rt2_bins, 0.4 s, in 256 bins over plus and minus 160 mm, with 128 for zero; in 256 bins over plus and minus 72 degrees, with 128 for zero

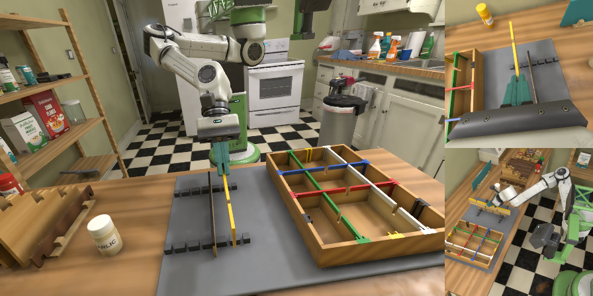R 875 -240 990, 66 -7 -75, -11 -99 0, 4. Base. Camera 1243 -296 1247, -87 14 -47, 20 98 -8

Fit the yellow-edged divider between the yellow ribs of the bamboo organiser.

0 135 191 130 128 128 128 255 128 128 128
